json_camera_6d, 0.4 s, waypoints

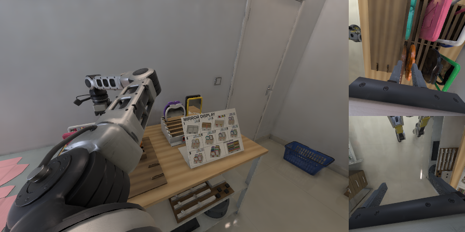R 295 152 49, 0 91 42, -57 -35 74, 110. L -343 41 594, 0 91 42, -36 -39 84, 26. Base. Head 55 25. Camera 563, 0 -91 -42
{"right": {"position": [0.295, 0.152, 0.049], "rotation": [-0.820, 0.243, -0.519, -0.572, -0.349, 0.742], "gripper": 0.110}, "left": {"position": [-0.343, 0.041, 0.594], "rotation": [-0.932, 0.153, -0.329, -0.362, -0.394, 0.845], "gripper": 0.026}, "base": [0.000, 0.000, 0.000], "head": [0.961, 0.436]}

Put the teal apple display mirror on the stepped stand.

{"right": {"position": [0.295, 0.152, 0.048], "rotation": [-0.820, 0.243, -0.518, -0.573, -0.348, 0.742], "gripper": 0.110}, "left": {"position": [-0.413, 0.060, 0.558], "rotation": [-0.922, 0.164, -0.351, -0.388, -0.389, 0.836], "gripper": 0.026}, "base": [-0.001, 0.000, 0.000], "head": [0.960, 0.436]}
